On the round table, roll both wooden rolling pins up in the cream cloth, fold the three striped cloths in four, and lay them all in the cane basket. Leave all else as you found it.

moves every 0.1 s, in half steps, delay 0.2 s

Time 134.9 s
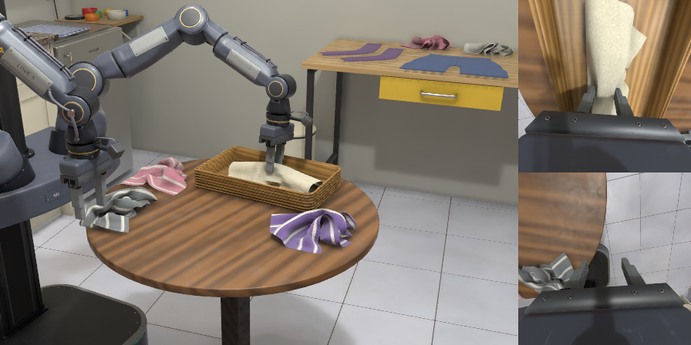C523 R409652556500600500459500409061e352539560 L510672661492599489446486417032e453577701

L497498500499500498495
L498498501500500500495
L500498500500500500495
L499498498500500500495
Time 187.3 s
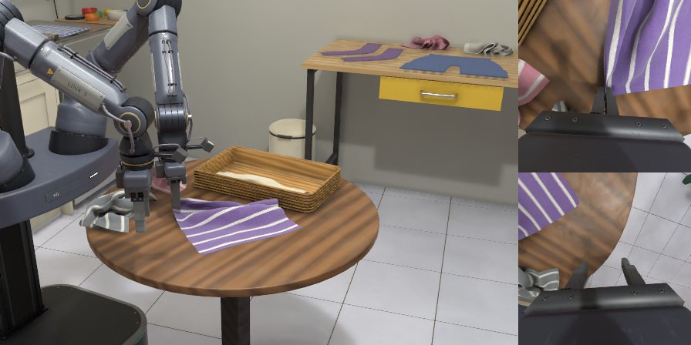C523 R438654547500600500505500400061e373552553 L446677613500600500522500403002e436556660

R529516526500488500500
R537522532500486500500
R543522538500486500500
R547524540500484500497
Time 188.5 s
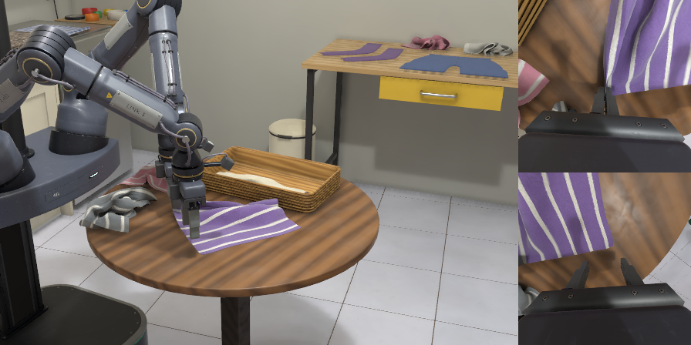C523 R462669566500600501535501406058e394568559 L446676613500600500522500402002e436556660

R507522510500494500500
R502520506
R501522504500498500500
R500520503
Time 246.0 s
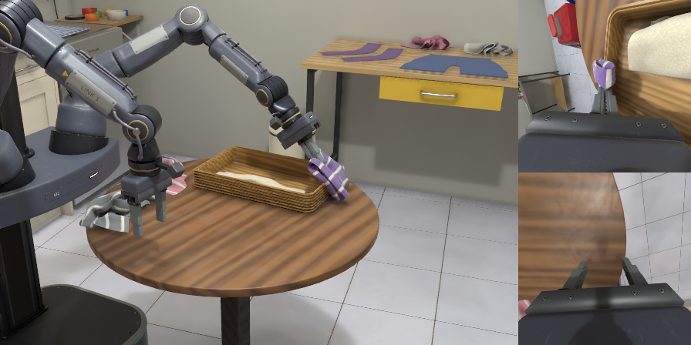C523 R440661555500600500449500414066e379552560 L540660644556577468433564537002e452578704

L471520514
L472518513
L475516514
L480514510
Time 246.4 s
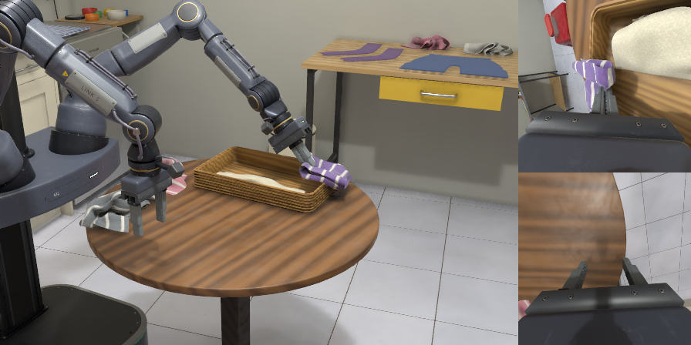C523 R440661555500600500449500414066e379552560 L535665647556577468433564537002e451575705

L485508506
hold
L496500501
hold
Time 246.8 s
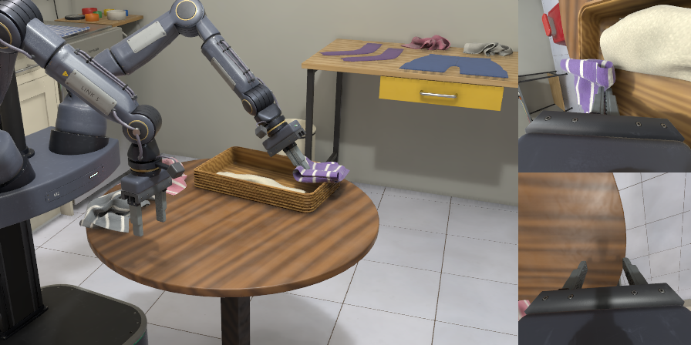C523 R440661555500600500449500414066e379552560 L531668649556577468433564537002e450572704

hold
hold
L492498499
L486500498
L479502496501500502500
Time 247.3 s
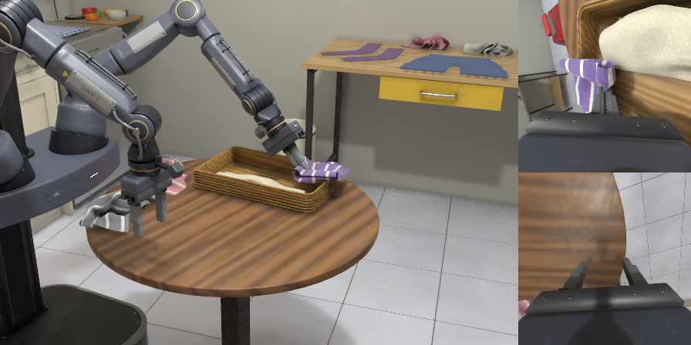C523 R440661555500600500449500414066e379552560 L531668650556577468433564537002e450572704

L475506496
L473506498501500502500
L474506499
L476506501502500503500
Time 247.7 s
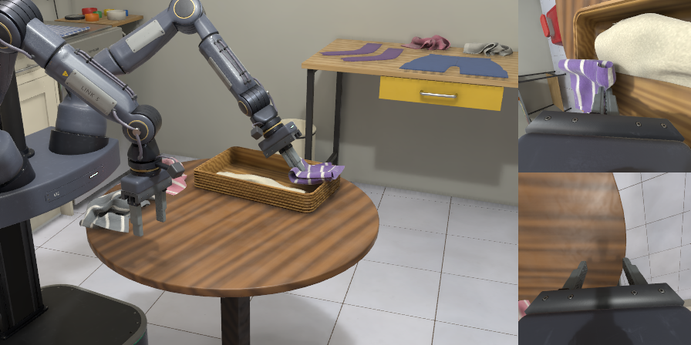C523 R440661555500600500449500414066e379552560 L528669649555577469432563537002e449569701

L478506501
L481508504502500503500
L482508503502502503500
L484510505504500505500
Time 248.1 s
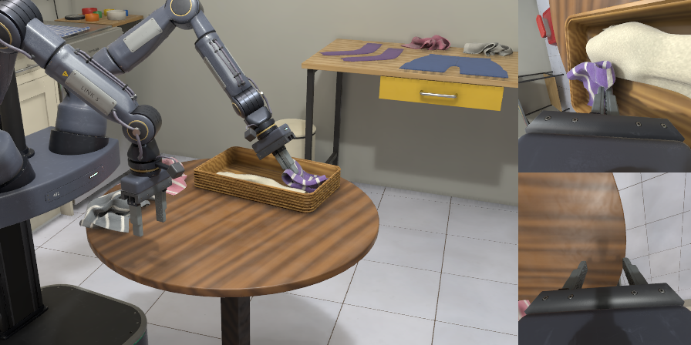C523 R440661555500600500449500414066e379552560 L523670649554579470431562537002e447566696

L485510506504500505500
L486512505504500505500
L486512505504500505500
L486512505502500506500
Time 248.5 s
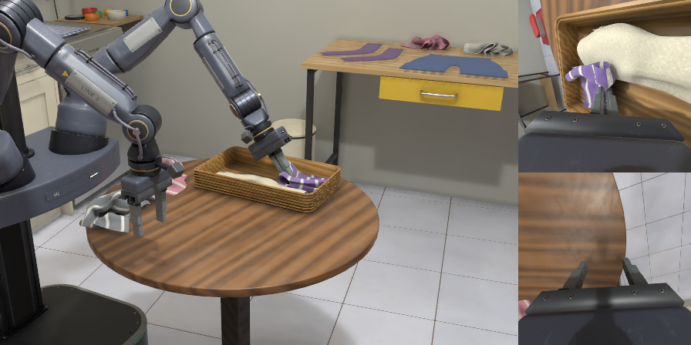C523 R440661555500600500449500414066e379552560 L520673650551581471429559539002e447566697

L486510505
L489510506502500503500
L488508501502502503500
L491506502502500503500
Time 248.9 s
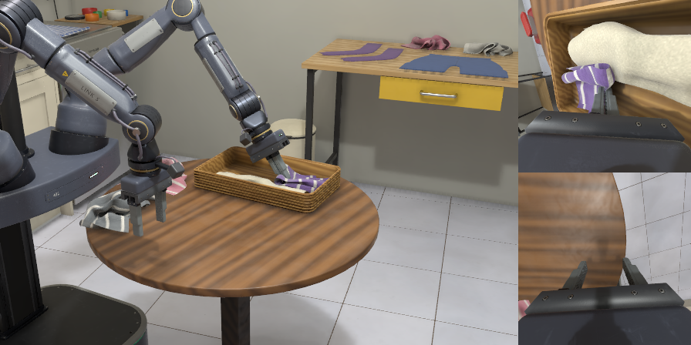C523 R440661555500600500449500414066e379552560 L518675651549583473427556540002e448568699

L492504503502500503500
L496502501
hold
hold
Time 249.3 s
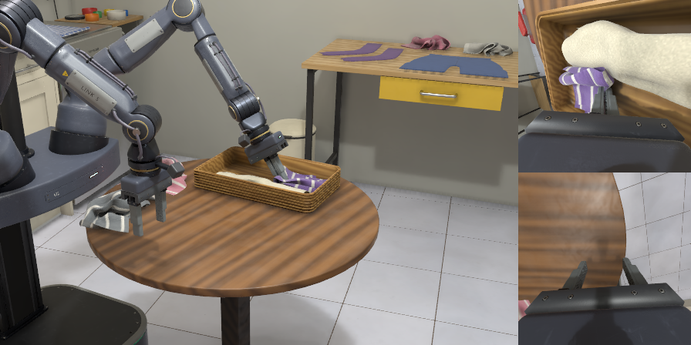C523 R440661555500600500449500414066e379552560 L516677652547584474426554541002e448568700

L497500500500500500510
L497500500500500500506
hold
hold
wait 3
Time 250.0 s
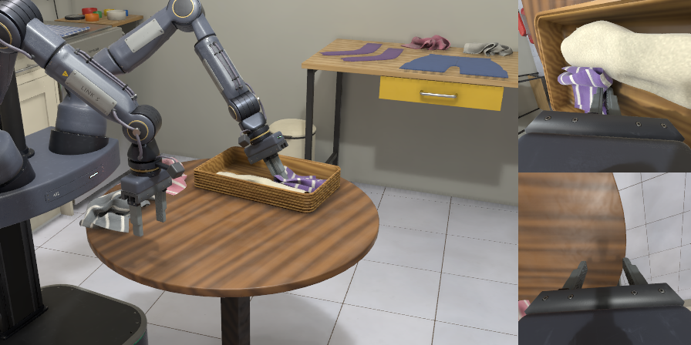C523 R440661555500600500449500414066e379552560 L516677652546585474426553541007e448569700

L498498501
hold
hold
hold
L497498500
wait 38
L497498500500500500507
hold
hold
hold
hold
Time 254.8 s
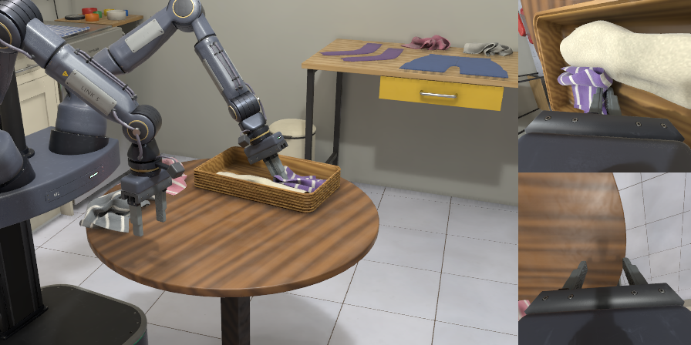C523 R440661555500600500449500414066e379552560 L516677652546585474426553541007e448569700

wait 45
L498496501500500500507
hold
L496496501500500500513
L494496499
L496494501500500500507
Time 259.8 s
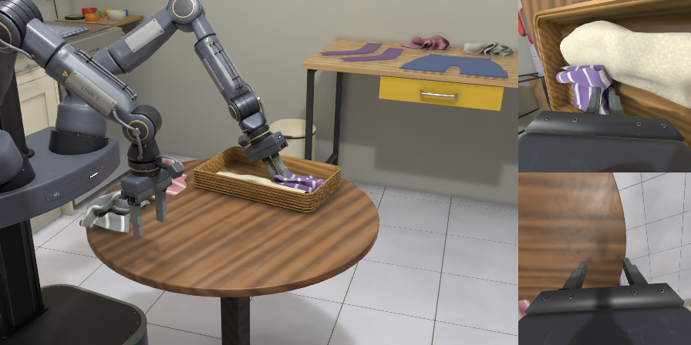C523 R440661555500600500449500414066e379552560 L516677652546585474426553541014e448569701

L494492502
L491488504
L486482505
L485478506
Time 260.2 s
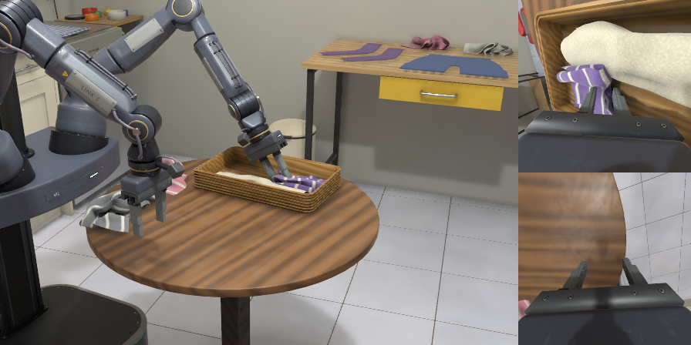C523 R440661555500600500449500414066e379552560 L516676652546585474426553541029e448568701

L483474508
L480472507500500500504
L480470510
L480472510500500500508
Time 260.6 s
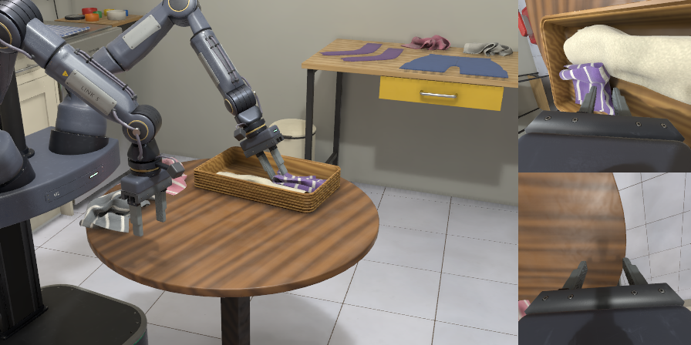C523 R440661555500600500449500414066e379552560 L513672654546585474426553541029e445564703

L477470510502496503500
L473470508504492509512
L470466510508488514500
L465466514511484522504
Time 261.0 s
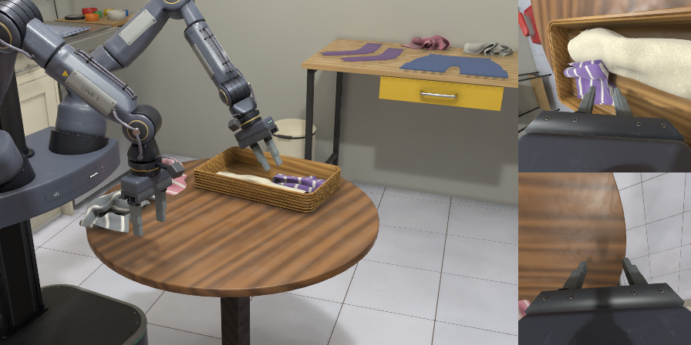C523 R440661555500600500449500414066e379552560 L509666656546585475425552541037e440560705

L463466510511482524500
L466468508509482526504
L472474506508484521500
L478480504506488518500
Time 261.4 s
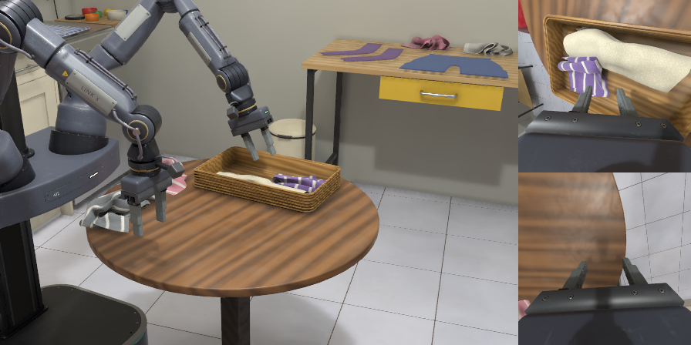C523 R440661555500600500449500414066e379552560 L503660658536592485415539535045e436556707

L485486504503492510500
hold
hold
L499500498
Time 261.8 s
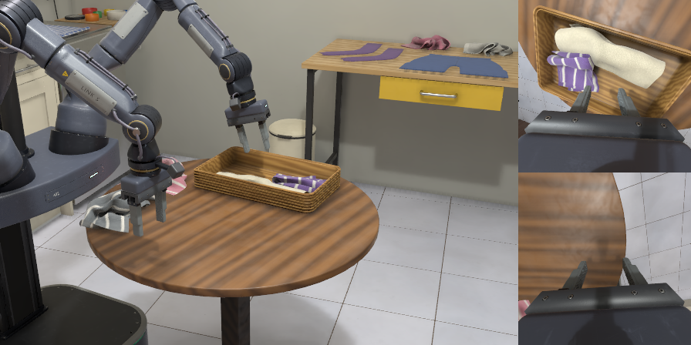C523 R440661555500600500449500414066e379552560 L498656659525597492408526528049e435554706

L502500499
L515502496501500502500
L534504495502502503496
L553506490501502504500
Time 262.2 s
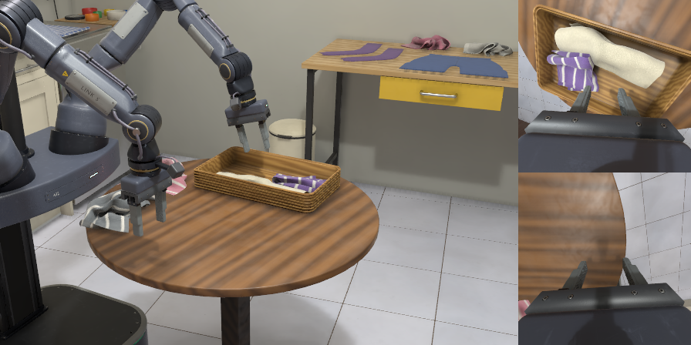C523 R440661555500600500449500414066e379552560 L498656659525597492408526528049e435554706

L564508492502502506494
L571510492502502506500
L576510488502502506500
L572512489502502506500
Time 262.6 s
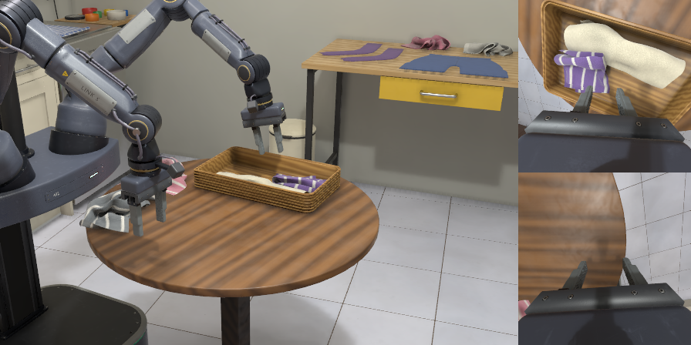C523 R440661555500600500449500414066e379552560 L510657657520598493407521530043e442561704

L568512487503502508496e548570467
L556514488504502505500
L542514489502502503500
L529516488502502503500
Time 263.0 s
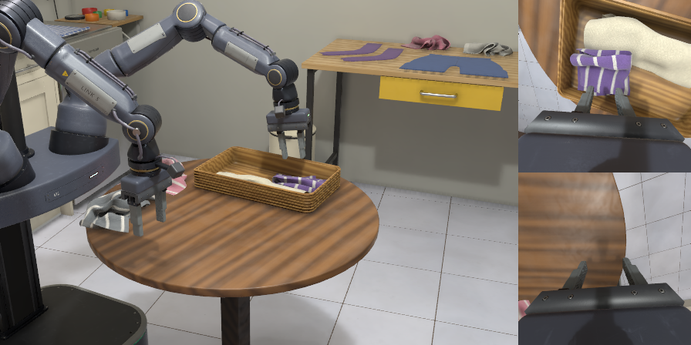C523 R440661555500600500449500414066e379552560 L525660655514599494406515531039e452574698

L520520490501502504500
L516526491501502504500
L514530492502502503500
L511534492502502503500
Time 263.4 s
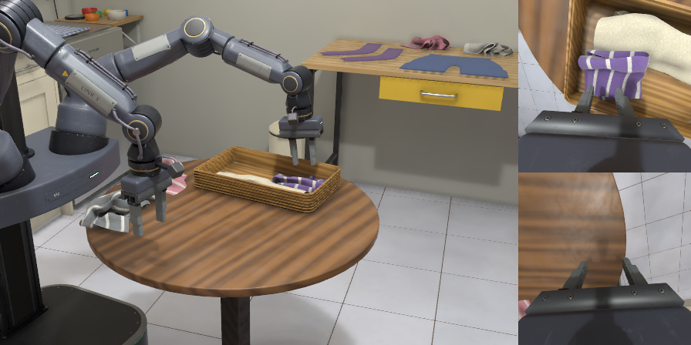C523 R440661555500600500449500414066e379552560 L531665653511599495406512533039e457584692

L510534493502502503500
L508532494502502503500
L506528495501502502500
L503520498501502502500
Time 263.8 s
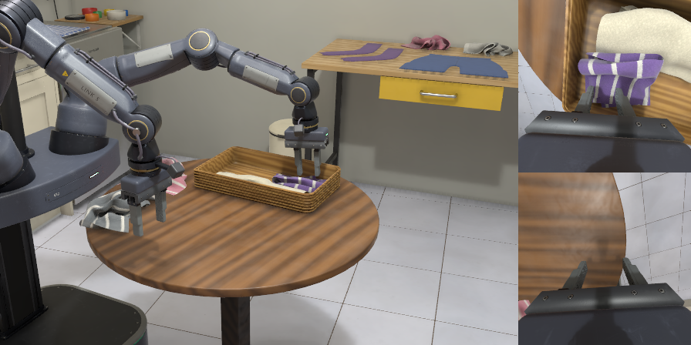C523 R440661555500600500449500414066e379552560 L534672651508600497407509534039e460592687

L500512497
L498504494
L494498492
L492494489
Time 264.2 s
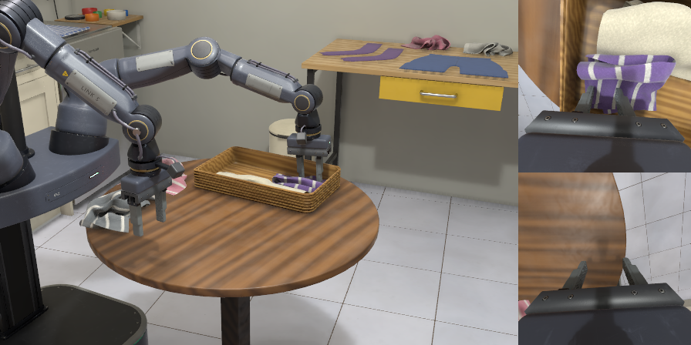C523 R440661555500600500449500414066e379552560 L535676651506600497407507536039e462597684

L488494484
L484496479
L483496478
L485496476
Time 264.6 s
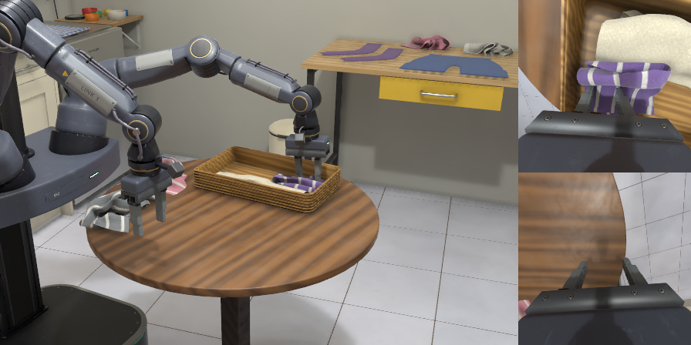C523 R440661555500600500449500414066e379552560 L533676648507600497407507536039e461596683

L487494480
L487492482
L488490484
L489490486
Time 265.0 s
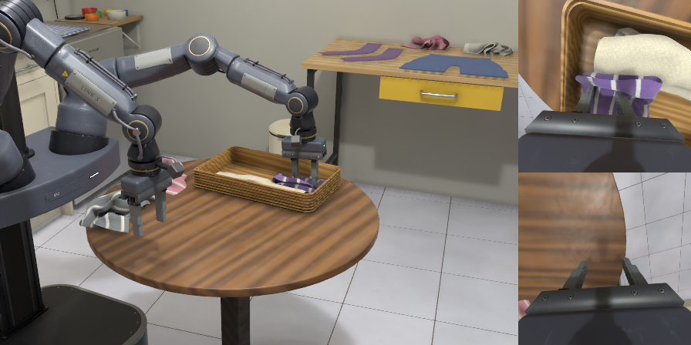C523 R440661555500600500449500414066e379552560 L531675643507600497407507536039e461594682

L489490486
L489488486
L489486486
L489486488
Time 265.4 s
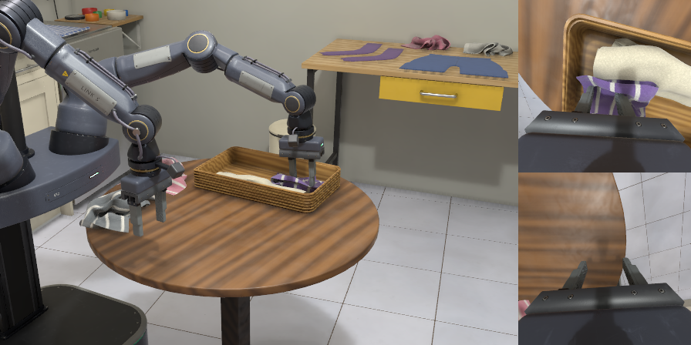C523 R440661555500600500449500414066e379552560 L529673640507600497407507536039e460592681

L489486488
L492488489
L492492489
L492492489
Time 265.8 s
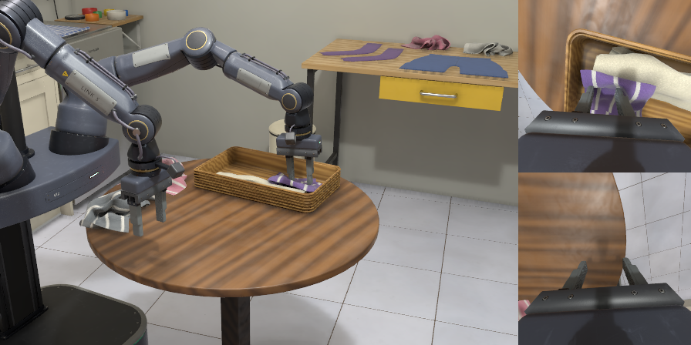C523 R440661555500600500449500414066e379552560 L527671638507600497407507536039e460590680

L490492490
L490490490
L491490492
L489482496
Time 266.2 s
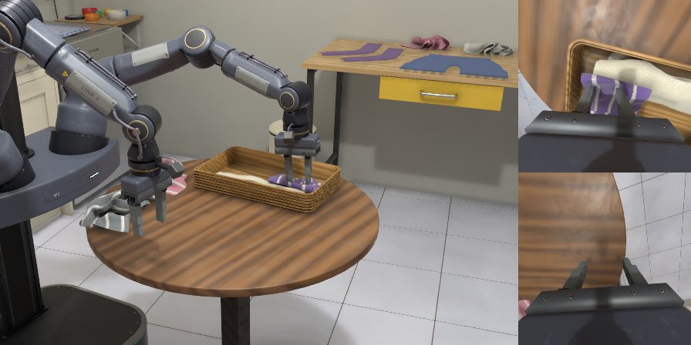C523 R440661555500600500449500414066e379552560 L526670635507600497407507536039e459588679

L484474499
L480464503
L476458505
L475454506
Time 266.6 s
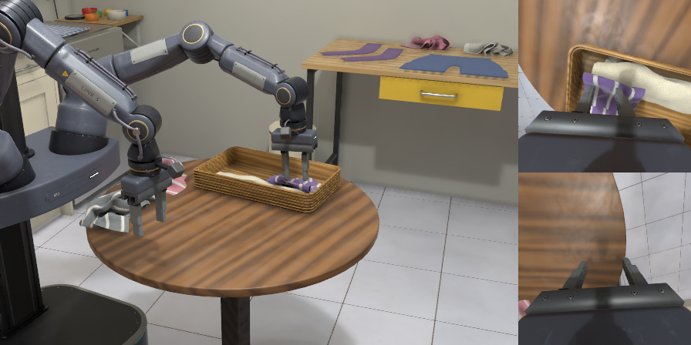C523 R440661555500600500449500414066e379552560 L523666634507600497407507536039e458585680

L476456508e488472521
L479462506
L484470505
L488484501
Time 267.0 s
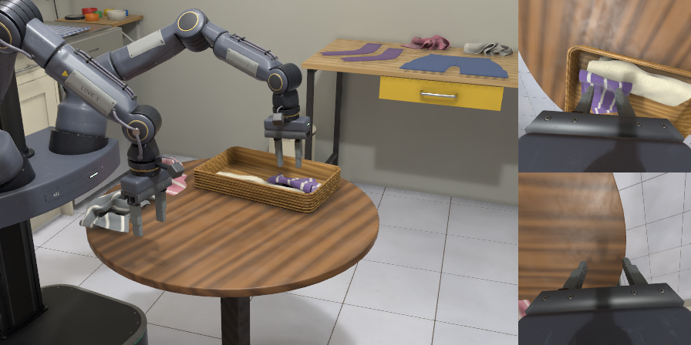C523 R440661555500600500449500414066e379552560 L519657636507600497407508536039e455578683

hold
hold
hold
L488498501498494501500
L478498504498488501503
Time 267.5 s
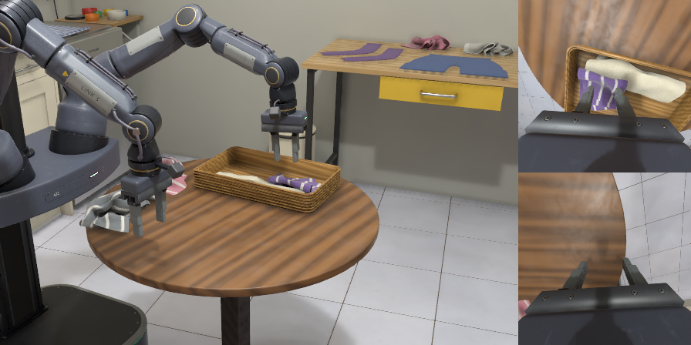C523 R440661555500600500449500414066e379552560 L517654636507600497407507536039e454575685

L469498506500482500500
L462496506501478502504
L458498507501474502500
L455498506501472502506
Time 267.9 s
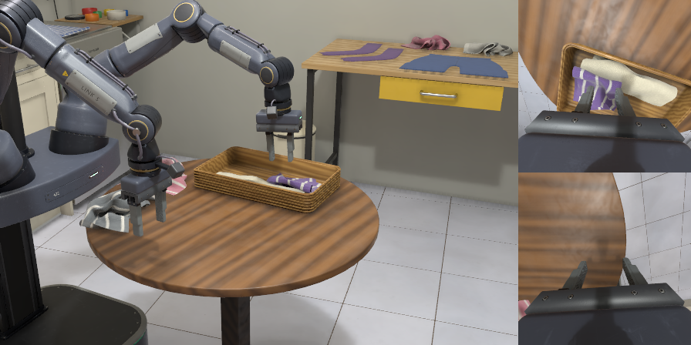C523 R440661555500600500449500414066e379552560 L513654637506600498404507527039e453573687

L450498507500470500500
L446498508500470503507
L443498510500466503500
L442498509500464503500
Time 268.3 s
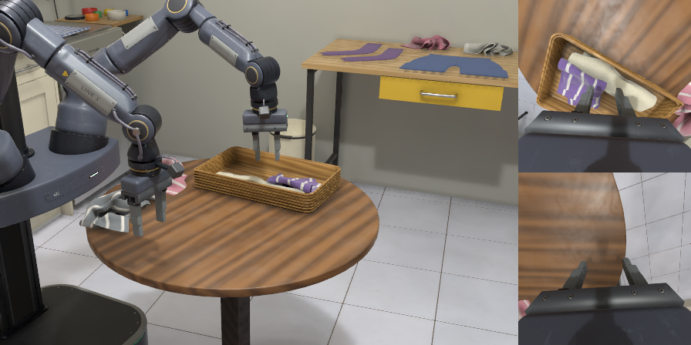C523 R440661555500600500449500414066e379552560 L504654638506600499400506507046e449566689

L440498507500464503500
L438498507500464503503
L437498510501462502500
L434498509498460501500
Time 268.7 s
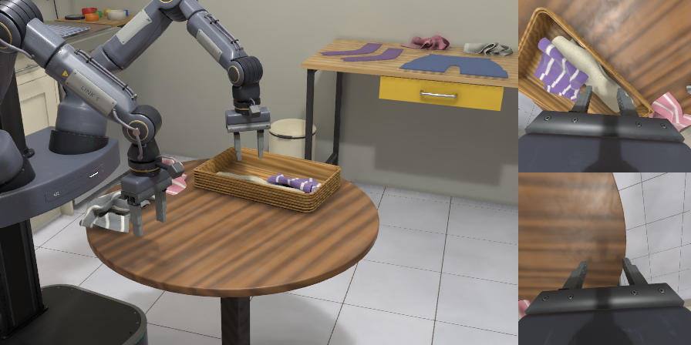C523 R440661555500600500449500414066e379552560 L492654640504600500402504482049e443559691

L436498508498462501500
L437498510500462503500
L437498510500462503500
L437498510500464503504
